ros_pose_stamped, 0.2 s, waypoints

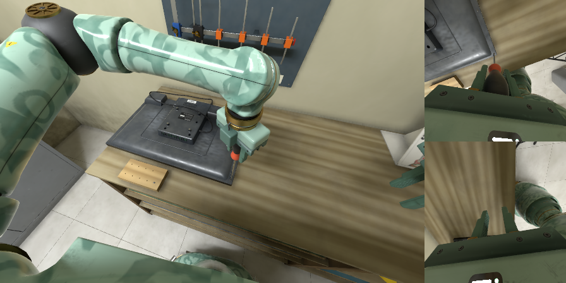R 354 -328 968, 0 1 -100, -100 0 0, 30. L 414 -5 924, 3 -4 -100, -66 -75 1, 35. Base. Head 11 53. Camera 183 14 1263, 59 12 -80, 20 -98 0
right_pose: {position: {x: 0.3545, y: -0.3283, z: 0.9680}, orientation: {x: -0.708, y: 0.706, z: 0.004, w: 0.001}}
right_gripper: {position: 0.0298}
left_pose: {position: {x: 0.4144, y: -0.0045, z: 0.9237}, orientation: {x: 0.935, y: -0.354, z: 0.019, w: 0.014}}
left_gripper: {position: 0.0347}
base: {forward: 0.0000, left: 0.0000, turn_left: 0.000}
head: {pan: 0.200, tilt: 0.921}

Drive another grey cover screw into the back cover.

right_pose: {position: {x: 0.3549, y: -0.3281, z: 0.9681}, orientation: {x: -0.709, y: 0.705, z: 0.006, w: 0.002}}
left_pose: {position: {x: 0.4144, y: -0.0045, z: 0.9197}, orientation: {x: 0.660, y: -0.751, z: 0.004, w: 0.024}}
left_gripper: {position: 0.0000}
base: {forward: 0.0003, left: 0.0004, turn_left: 0.000}
